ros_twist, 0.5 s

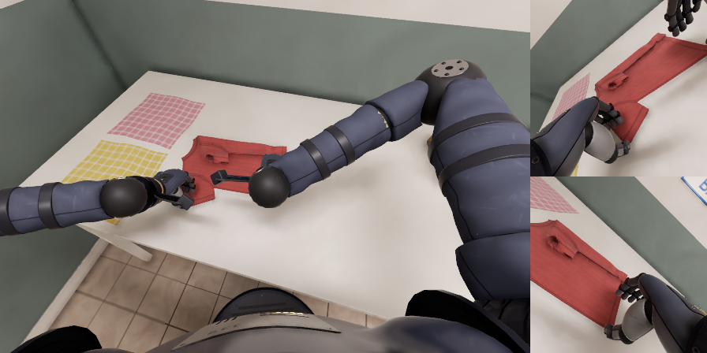R 450 -46 65, 14 -3 -99, 96 -23 14, 55, tips 15 12 124, 21 82 126, 4 82 126, -13 83 122, -28 85 109. L 435 188 35, 3 -1 -100, -97 23 -3, 32, tips 15 -23 124, 21 -70 125, 4 -71 125, -13 -71 121, -28 -73 109. Base. Head -5 55. Camera 122 -6 558, 57 -5 -82, -9 -100 0

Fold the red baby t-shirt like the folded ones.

right_twist: {linear: {x: 0.000, y: 0.000, z: 0.000}, angular: {x: 0.00, y: 0.00, z: 0.00}}
right_gripper: {position: 0.056}
right_thumb: {thumb_x: 0.000, thumb_y: 0.000, thumb_z: 0.000}
right_index: {index_x: 0.000, index_y: 0.000, index_z: 0.000}
right_middle: {middle_x: 0.000, middle_y: 0.000, middle_z: 0.000}
right_ring: {ring_x: 0.000, ring_y: 0.000, ring_z: 0.000}
right_little: {little_x: 0.000, little_y: 0.000, little_z: 0.000}
left_twist: {linear: {x: 0.002, y: 0.002, z: -0.029}, angular: {x: 0.00, y: 0.00, z: 0.00}}
left_gripper: {position: 0.032}
left_thumb: {thumb_x: 0.000, thumb_y: 0.000, thumb_z: 0.000}
left_index: {index_x: 0.000, index_y: 0.000, index_z: 0.000}
left_middle: {middle_x: 0.000, middle_y: 0.000, middle_z: 0.000}
left_ring: {ring_x: 0.000, ring_y: 0.000, ring_z: 0.000}
left_little: {little_x: 0.000, little_y: 0.000, little_z: 0.000}
cmd_vel: {linear: {x: 0.000, y: 0.000}, angular: {z: 0.000}}
head: {pan: 0.00, tilt: 0.00}
